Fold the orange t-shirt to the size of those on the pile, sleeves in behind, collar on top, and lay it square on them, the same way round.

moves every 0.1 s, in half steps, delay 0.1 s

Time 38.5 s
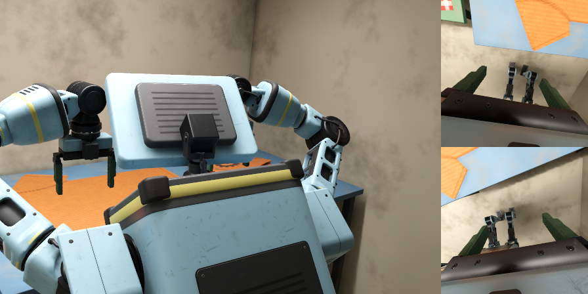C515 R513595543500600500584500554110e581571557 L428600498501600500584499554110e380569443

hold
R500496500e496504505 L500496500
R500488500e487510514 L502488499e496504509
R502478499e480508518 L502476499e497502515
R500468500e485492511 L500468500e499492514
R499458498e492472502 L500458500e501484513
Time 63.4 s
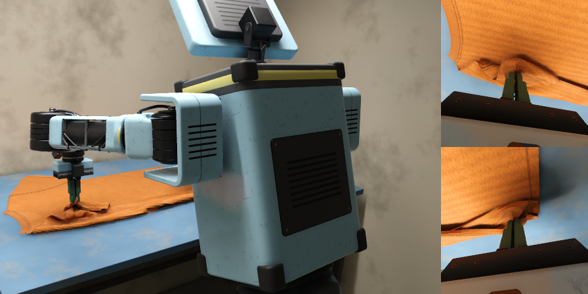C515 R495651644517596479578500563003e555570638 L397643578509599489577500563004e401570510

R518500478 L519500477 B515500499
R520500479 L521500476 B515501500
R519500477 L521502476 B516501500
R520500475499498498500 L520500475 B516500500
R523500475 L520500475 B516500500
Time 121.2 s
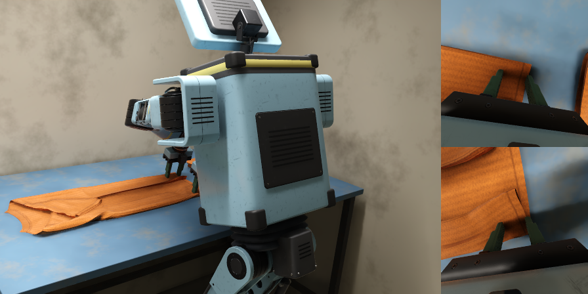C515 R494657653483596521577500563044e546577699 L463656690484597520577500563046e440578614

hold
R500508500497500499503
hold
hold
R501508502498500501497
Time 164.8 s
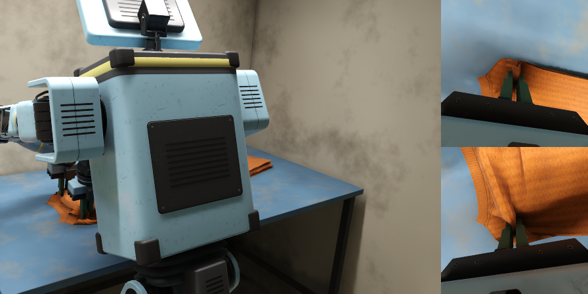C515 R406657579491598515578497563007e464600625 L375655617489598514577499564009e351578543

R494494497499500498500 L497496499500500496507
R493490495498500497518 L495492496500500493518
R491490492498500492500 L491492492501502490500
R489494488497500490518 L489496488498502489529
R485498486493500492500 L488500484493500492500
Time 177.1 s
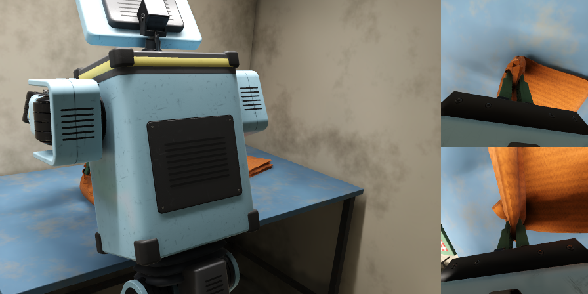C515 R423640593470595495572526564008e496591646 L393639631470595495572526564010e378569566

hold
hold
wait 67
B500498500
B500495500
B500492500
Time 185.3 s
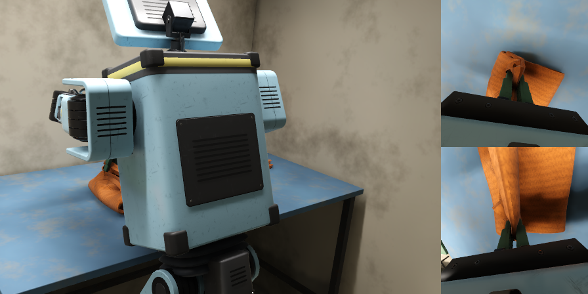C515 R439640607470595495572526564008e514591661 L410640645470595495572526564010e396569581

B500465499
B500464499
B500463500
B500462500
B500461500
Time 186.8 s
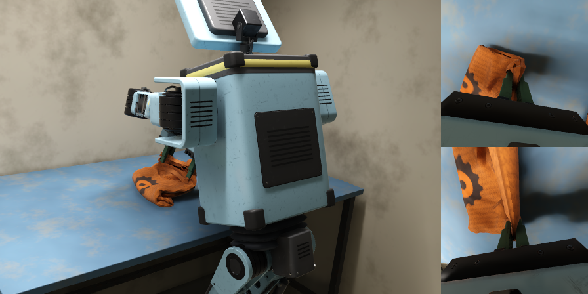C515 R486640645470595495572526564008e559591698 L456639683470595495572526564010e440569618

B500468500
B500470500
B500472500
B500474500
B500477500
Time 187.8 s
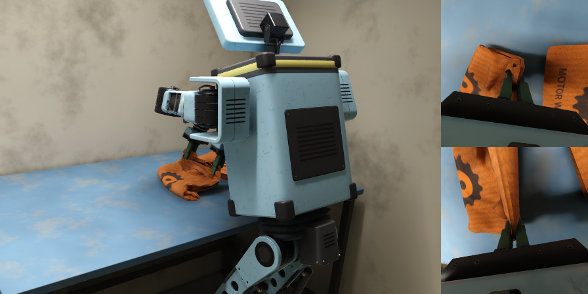C515 R508640663470595495572526564008e582591716 L478640701470595495572526564010e463569636

B500494500
hold
hold
hold
hold
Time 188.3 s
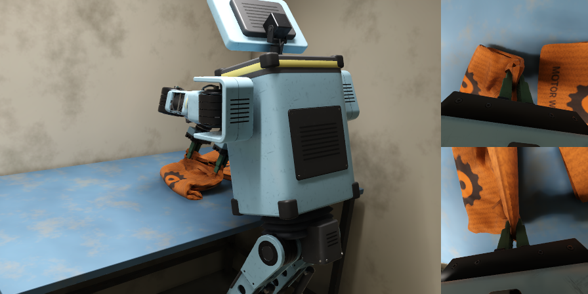C515 R509640664470595495572526564008e583591717 L480640702470595495572526564010e464569637

hold
hold
hold
hold
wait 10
R503498505500498500500 L499498503500498500500
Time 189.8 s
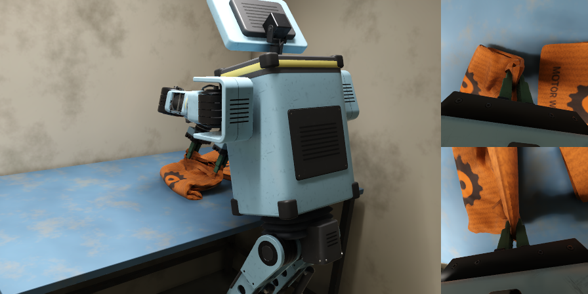C515 R509640664470595495572526564008e583591717 L480640702470595495572526564010e464569637

R505496513498496501500 L500496507502496499500
R507496517498496501500 L500496512502496496500
R508496518499494503500 L500496512504496495500
R510494522499494503500 L498494513504494495500
R510492525497494502500 L499492514504492495500
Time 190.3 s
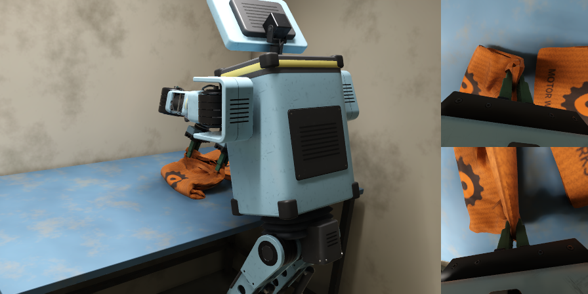C515 R511639668469595493569527567008e588589719 L479638705473596497571522567010e464569637

R511492526498494501500 L502492515504492495500
R513494530498492501500 L501494518504492495500
R513494530498492504500 L501494518506492494500
R514492531498492504500 L502492520507492496500
R514492531498490504500 L502492520509490495500
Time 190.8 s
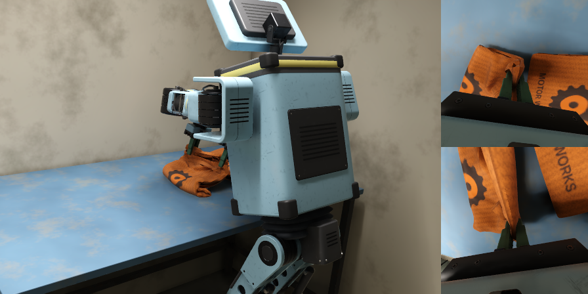C515 R514638675469594489565530570008e596586721 L480637709478598499567516573010e466569638

R512492532499490505500 L500492521509490495500
R512494532499492505500 L500494521510490497500
R514494531496492505500 L502494520510490497500
R513494530496492505500 L504494519510490497500
R512494528499492505500 L503494517509492495500
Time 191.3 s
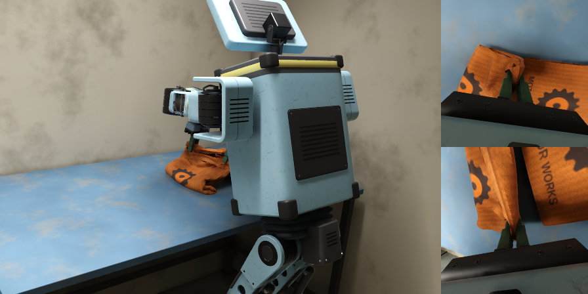C515 R518636684466592483557535574008e608582722 L480635715482598506560507580010e467569639

R511494526499492505500 L505494516507492496500
R510494525498492504500 L502494515507492496500
R508496521499494503500 L503496512505494497500
R507498517499496503500 L502498511506494499500
R503498510
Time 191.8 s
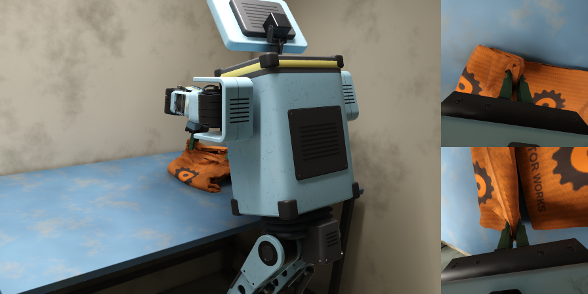C515 R520635690464591481552537577008e613580722 L481633718484598510556501583010e468569639

L501498502
hold
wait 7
R500500500500498500500
R499500498 L499500498
R497500495 L496500498 B500498500
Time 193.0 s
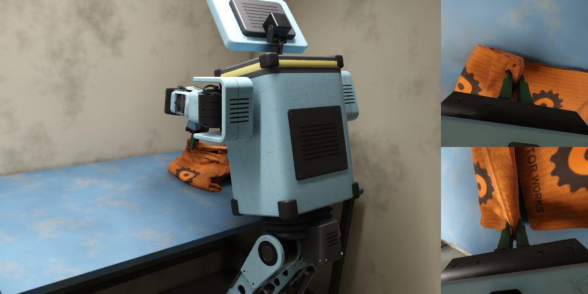C515 R520634691464591480551537577008e614580722 L481633719484598511555500583010e468569639

R494500494 L493500495 B500496500
R493500492 L493500495 B500495499
R491500492 L491500492 B501494499
R489500488 L487500489499498498500 B501493499
R487500489 L486500487 B501491500
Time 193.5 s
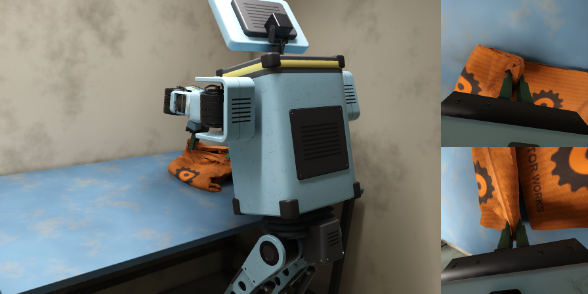C515 R520634691464591480551537577008e613580723 L481633718484598511555500583010e467569640

R486500487 L485502486 B501490499
R485500486 L484500484e474492487 B501489499
R481500483 L481500483 B500488499
R479500480500498500500 L478500482 B500487499
R479500480 L479502480500498500500 B501487499
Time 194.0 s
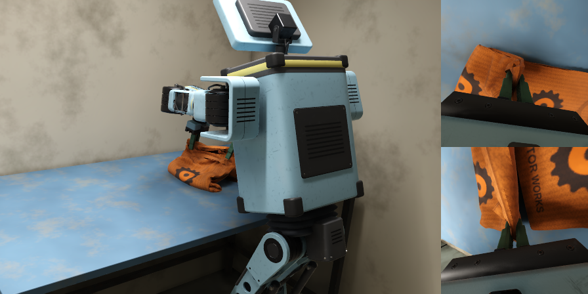C515 R520634691464591480551537577008e612582728 L481633718484598510555500583010e465568641

R477498481 L476498479 B501486498
R475500480 L474498478 B501485498
R475500477e466500501 L474500478 B501484499
R477500476498498501500 L475500477500498500500 B502484499
R474498476 L473500477 B501483498
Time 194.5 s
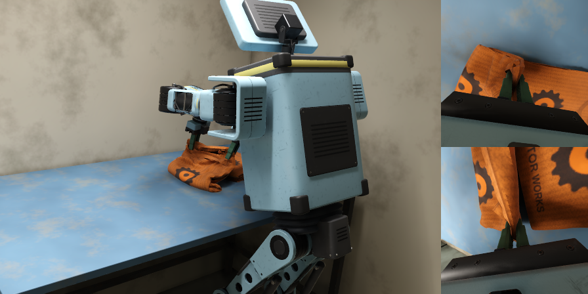C515 R520635691464591480552537577008e610583732 L481633718484598510556500583010e463568641

R473500477 L473500477 B501483498
R474498476 L472500475 B501483499
R474498476501498502500 L472500475502498499500e470492476 B501483499
R472500475 L472502475 B501483498
R473500477500498500500 L474500476500498500500 B502483498
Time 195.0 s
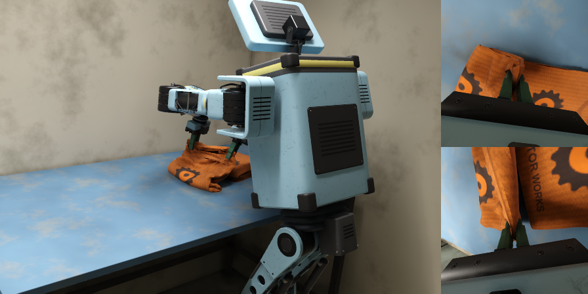C515 R520634691464591480551538577008e608585738 L481633718484598511555500583010e462567642

R475500477 L474500476 B502484498
R475500477 L474500478500498500500 B501484499
R475500477 L474500478 B501485499
R478498478 L475500477 B501485499
R479498480 L476500479500498500500 B501486498
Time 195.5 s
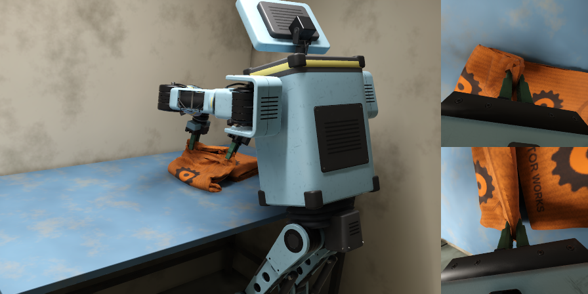C515 R520634691464591480551537577008e606586741 L481633718484598511555500583010e462566642

R477500481 L477500481 B501486498
R480500481500498500500 L480500481 B501487499
R483500482 L481500483 B501488499
R484500484 L484500484 B500490499
R485500486 L485500486 B500491499
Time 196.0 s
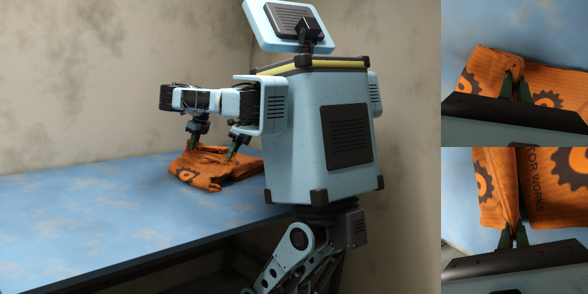C515 R521634691464591480551537577008e605587743 L481633719484598510555500583010e464566642

R487498489 L486500487 B501492499
R490498490 L489500493 B501493499
R492500493 L490500494500498500500 B500494500
R493500495 L493500492e494492494 B500496500
R495500496 B500497500
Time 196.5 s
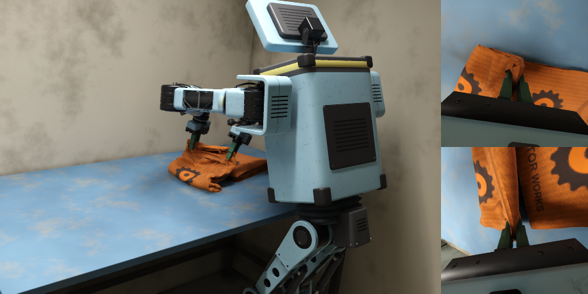C515 R521634691464591480551537577008e604587744 L481633719484598510555500583010e464566641

R496498498 L496500498
R499500498
R499500498 L497500499 B500499500
R498500497 L496500498 B501498499
R495500496 L495500496 B501497499
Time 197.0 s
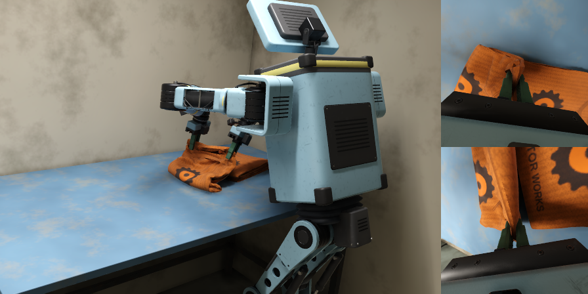C515 R520634691464591480551537577008e604588744 L481633718484598510555500583010e464565641

R495500496 L495500496 B500496500
R493500492 L492500493 B500496500
R492498491 L492498491 B500495500
R490498490500498500500 L491498492502498499500 B500494499
R489500493 L489500493 B501493499
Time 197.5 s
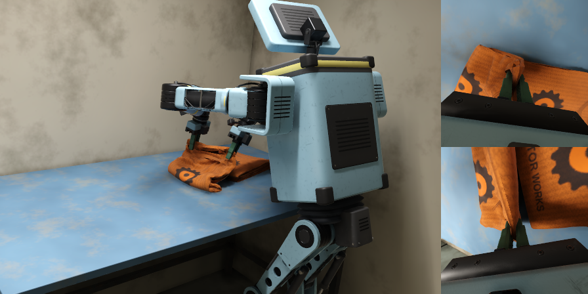C515 R520634691464591480552537577008e604588744 L481633718484598510555500583010e465565641

R490500490 L488500491 B501492499
R487500489 L486500487 B501491499
R486500487 L485500486 B500491499
R485498486 L485500486500498500500 B500491499
R484498484 L485500486 B501491499
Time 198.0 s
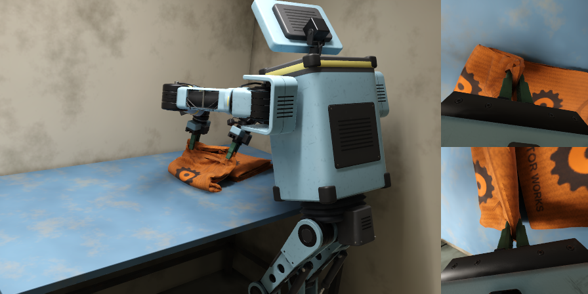C515 R521635691464591480551537577008e603588745 L481633719484598511555500583010e466565641

R485500486 L483500487 B501490499
R483500487498498501500 L480500486 B501489499
R485500486 L484500484 B501489499
R486498483 L484500484 B501489499
R483500482 L482500485500498500500 B501489499
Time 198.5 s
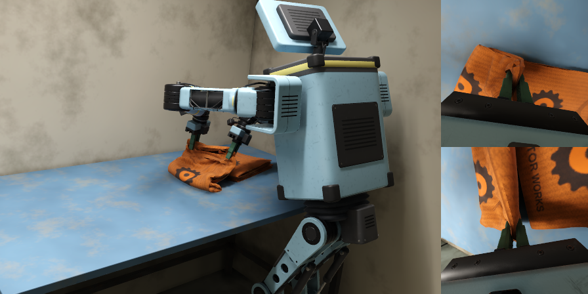C515 R521634691464591479551538577008e603588746 L481633719484598511555500583010e468565640

R482500485 L482500485 B501489499
R483500487 L482500485 B500490499
R485500486 L482500485e493492483 B500490499
R484498484 L484500484 B501490499
R485498486 L485498486 B501490499
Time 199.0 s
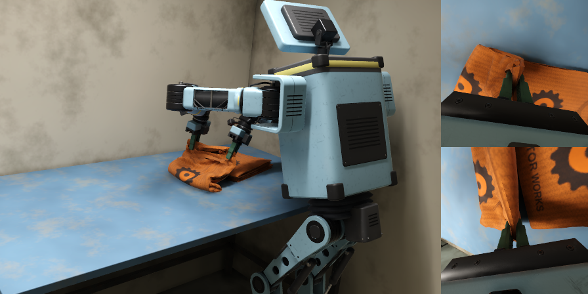C515 R521634691464591480551538577008e603588746 L481633718484598511555500583010e470564640

R486502487500498500500 L486502487 B501490499
R486500487 L484500488500498500500 B501491500
R487498489 L486500487 B500492500
R489500488 L487500489 B500493499
R490500490 L489500488 B500493499
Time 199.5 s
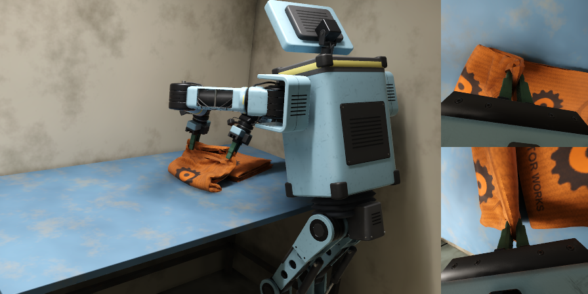C515 R520634691464591480551538577008e602588746 L481633719484598510555500583010e472564639

R491500492 L491498492 B501494499
R492498493 L492500493 B501494500
R493500492 L493500495 B500495500
R494500494 L494500494 B500496500
R497500495 L497498495
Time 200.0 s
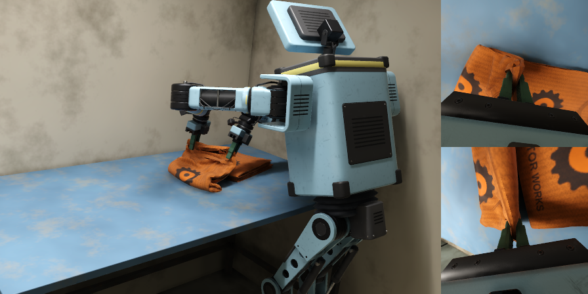C515 R521635691464591480551537577008e603588746 L481633719484598510555500583010e474564639

L496500498 B500499500
R497500499
hold
hold
hold
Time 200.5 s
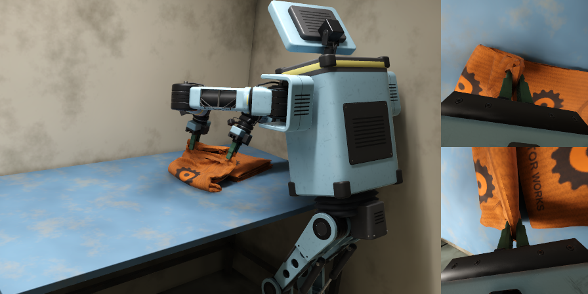C515 R521634691464591480551537577008e603588746 L481633718484598510555500583010e474564639

hold
hold
hold
hold
hold
hold
hold
R500500500
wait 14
R503496505 L503496505
R506490510502500499500 L506490510
R511486515503498498500 L508486514
R512486516506498499500 L509486516501498502500
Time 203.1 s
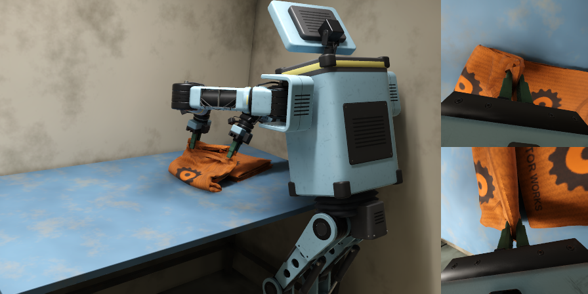C515 R521633692464591481552536578008e603587747 L482632720484598510555500583010e474564640

R513486518506498499500 L513486518
R514484520505498497500 L514484520503498501500
R514482524505498497500 L513482523
R517482525507500496500 L514482524
R518482527507500496500 L518482527501498502500
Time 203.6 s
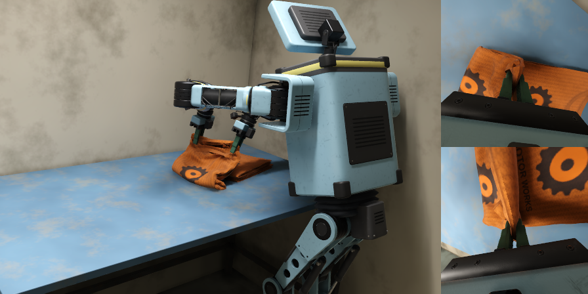C515 R525629698467593485551531580008e605583750 L485628725483598511555500584010e476563644

R519482528508498498500 L519482528
R520482530508498498500 L517480529503498501500
R520482530508500498500 L518480531503498501500
R520482530506500499500 L520482530502498503500
R520484530506500499500 L520484530e515488530
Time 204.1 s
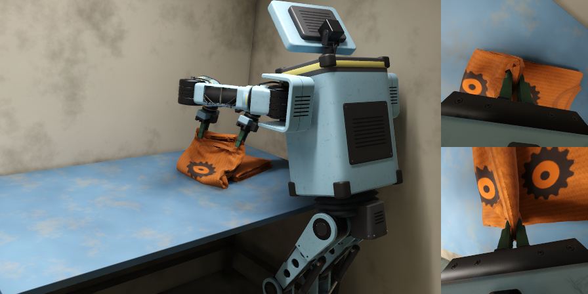C515 R530623706469595492552524582008e609577756 L491622733481598512554500584010e480561653

R520484530506500499500 L520486530e516486528
R519486528506500499500 L517486529503498501500
R515488526506500499500 L518486527
R516492523505500497500 L516490523501500502500
R515490522505500497500 L514490520
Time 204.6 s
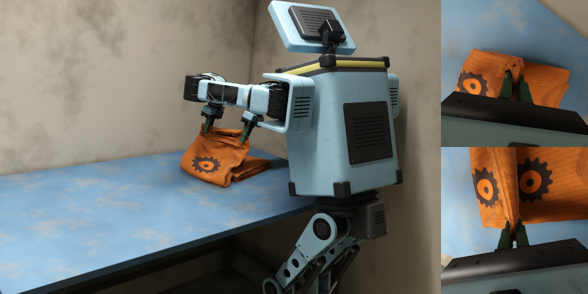C515 R535620714470595497553519583008e614574759 L495619741480597513554500584010e484559660

R511492519 L511492519
R506496510 L507496512503498501500
R504496507503500501500
R505498504
hold
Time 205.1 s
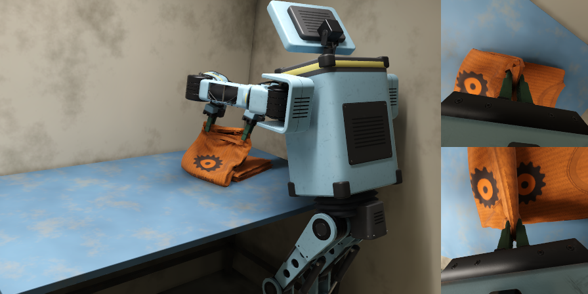C515 R536619716471596499553517583008e615573760 L497618743480597513554500584010e486558663

L501500502500500500500
hold
hold
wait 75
R509498511 L507500508
R512498516 L512500514501498502500
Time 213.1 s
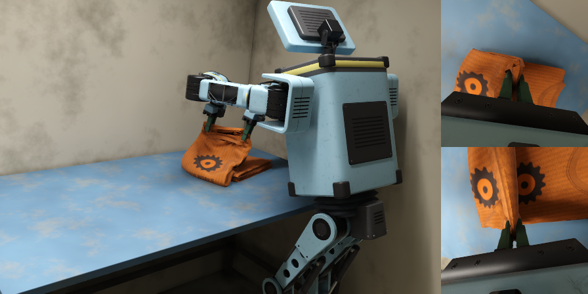C515 R536619716471596499553517583008e615573760 L496618743480597513554500584010e486558663

R517498525503500501500 L516500521
R521498532 L521498525502500503500
R525498543505502501500 L523498528
R510498506500500500500 L508498502500498500500 B500500500
R511500507
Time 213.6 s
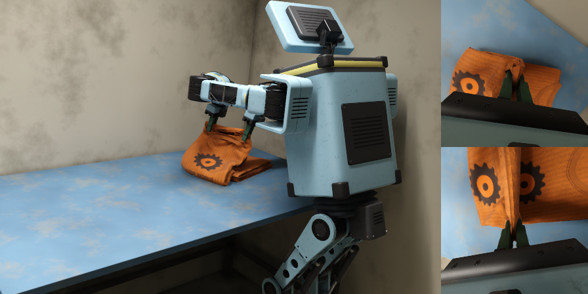C515 R537620716471596499552516584008e616573761 L499618747479597514554499584010e489559667

hold
hold
hold
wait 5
R506498510499500503500 L504498502
R505498509499498503500 L501498502 B499500498
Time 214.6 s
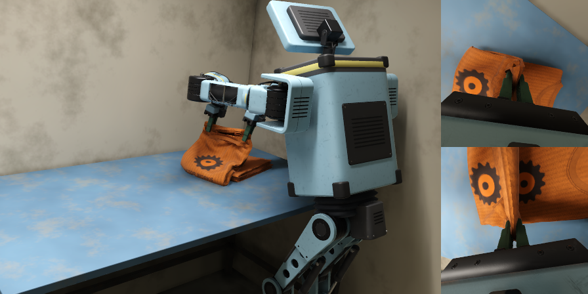C515 R537620716472596499552516584008e616573761 L498618745480597514553499585010e487559665

R505498509500498500500 L498498501 B498501495
R505498509500498500500 L500496500499496503500 B498502493
R503498505 L498494497 B497502492
R500496504501498502500 L495494496501496502500 B497502490
R499496503501496502500 L493494492501494502500 B496502489
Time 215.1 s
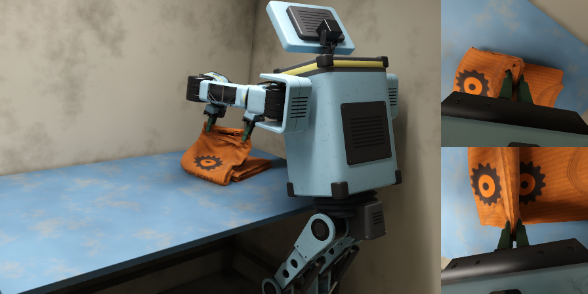C515 R536620716471596499552516584008e617573759 L497619745479597513554500584010e487559665

R497496506500496500500 L491494492501494502500 B496503487
R495496503500494500500 L488494491500494500500 B495503486
R493496504501494502500 L485496490500492500500 B495503485
R491496501501494502500 L484496488501492502500 B494504484
R510498501500500500500 L510496501501500502500 B501500502
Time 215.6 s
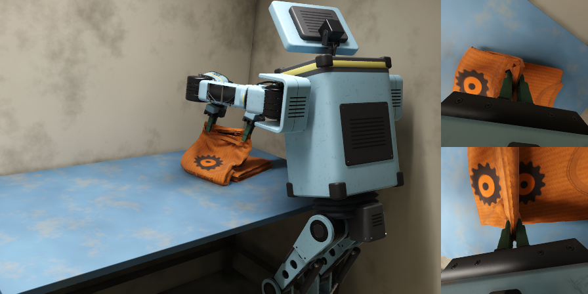C515 R537620716471596499551517584008e620573755 L498618746480597513554500584010e486559665

L520496507
hold
R501502509
hold
hold
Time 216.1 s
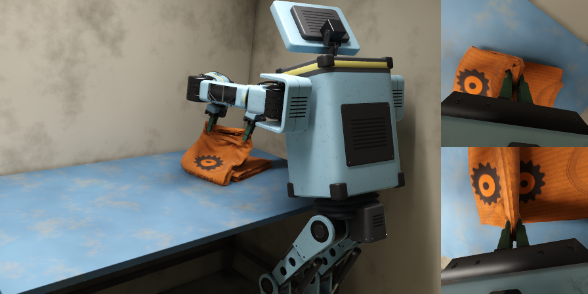C515 R537620716471596499551517584008e620573755 L498618745479597514554500584010e486560665

hold
hold
hold
hold
R502500503 L502500503
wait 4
R502500503503500498500
R502500503507500496500
R501500502510498494500
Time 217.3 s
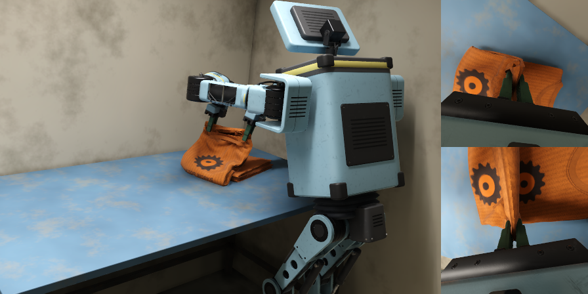C515 R537620716472596499552516584008e619572755 L498618745479597513554500584010e486560665

R499500498512498493500
R501500497514500492500
R502500499515500489500
R500500500515500489500
R500500500514498492500
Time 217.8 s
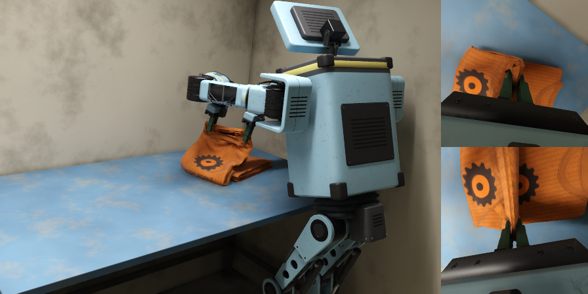C515 R538620716479597511552501585008e612568752 L498618746479597513554500584010e486559665

R502500499510498494500
R502500499508500493500
hold
hold
hold
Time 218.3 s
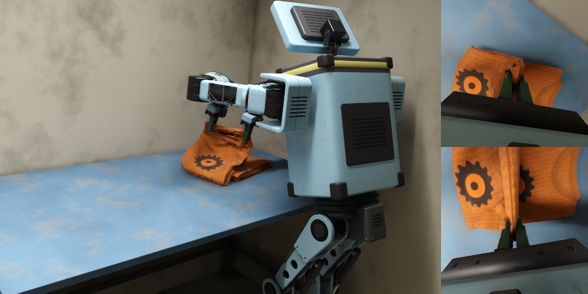C515 R537620716484597518552493585008e609566750 L498618745479597513554500584010e486559665

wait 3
R498500501 L497500499 B500500499
R497500499502498499500 L495500499500498500500 B499501497
R495500499 L494500497 B498501495
R494498497502496499500 L490500494500496500500 B498502493
R492498498 L487500494502494499500 B497502492
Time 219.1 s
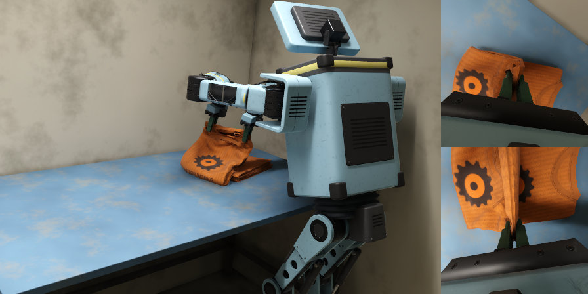C515 R537620716484597518552493585008e609566749 L498618746479597513554500584010e486560665

R490500499501496502500 L484500493502494499500 B496503490
R487500498501494502500 L482500492501494502500 B496503488
R486500496500494500500 L481498490501494502500 B496504486
R485500497500494500500 L478500490500494500500 B495504484
R482500497500492500500 L475500489500492500500 B494505482
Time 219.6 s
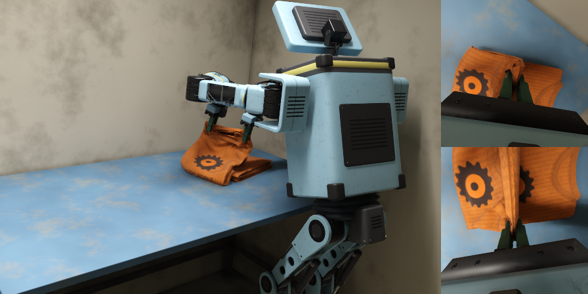C515 R537620716484597518552493585008e612566745 L498618745479597513553500585010e485560666

R481498495502492499500 L474500487500492500500 B494505481
R481498495502492499500 L473498486502492499500 B494505481
R480500498500490500500 L470500485502490499500 B493505480
R480500498500490500500 L469500486500490500500 B493506478
R478498494500492500500 L468500484501490502500 B492506477
